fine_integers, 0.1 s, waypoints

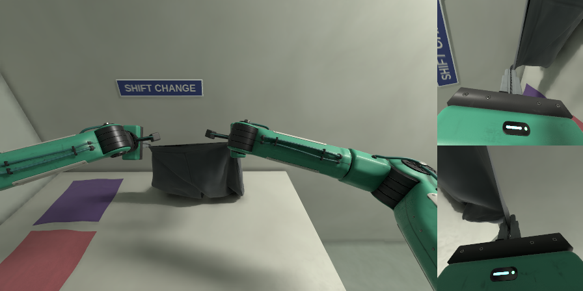R 740 -62 1167, 84 1 -55, 55 -1 84, 3. L 735 283 1159, 83 0 -56, -56 1 -83, 2. Base. Head 0 31. Camera 147 1 1517, 85 0 -53, 0 -100 0
73961,-6160,116663,16267,16227,8847,327,73535,28338,115866,-16178,16356,-8607,183,0,0,0,0,5490

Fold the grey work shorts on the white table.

72174,-6169,115223,16094,15947,9005,0,71741,28343,114395,-16390,16427,-8405,0,35,-27,-5,0,5582
